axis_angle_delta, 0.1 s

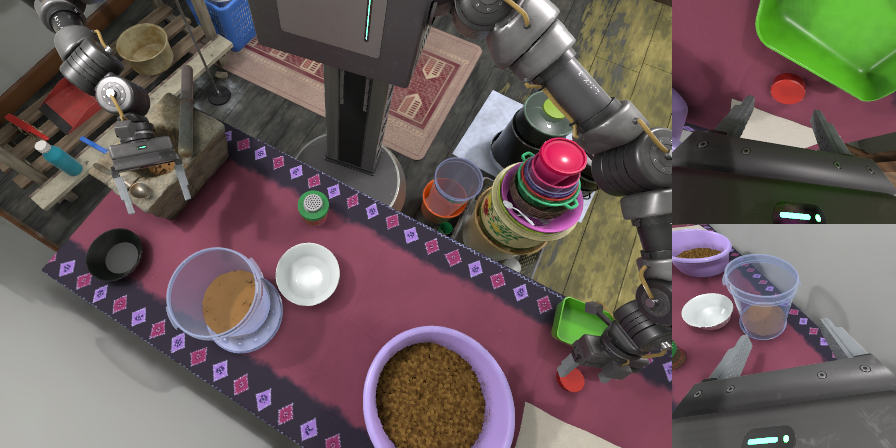R 539 -216 953, 69 54 -47, 71 -62 33, 96. L 520 753 764, 43 10 -90, -23 97 0, 79. Base. Camera 684 230 1614, -33 -13 -94, -36 93 0

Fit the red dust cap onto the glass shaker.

right position: 0.0 0.0 0.0
left position: 0.5 0.4 -2.6; rotation: 0.93 -0.09 -0.35 0.5
base: 0.0 0.0 0.0
